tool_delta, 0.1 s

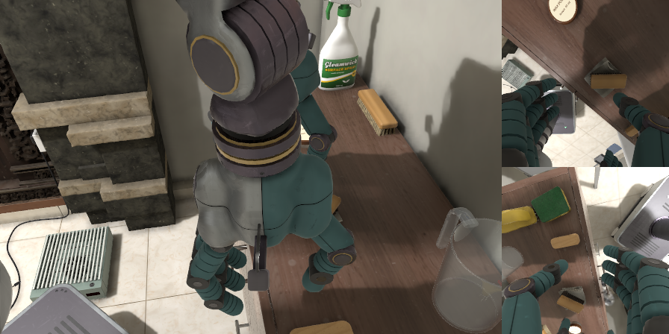R 12 496 318, 6 100 1, -100 6 6, 79, tips 0 -55 232, 37 53 234, 0 52 235, -37 53 234. L 26 492 582, 2 100 0, 80 -2 -60, 130, tips 0 80 232, 37 -77 234, 0 -78 235, -37 -77 234. Camera 631, -2 67 74, 100 4 0

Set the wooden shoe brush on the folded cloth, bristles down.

R500500500500500500501t500500500i500500500m500501500r500500500 L492458480502499500500t500500500i500500500r500500500
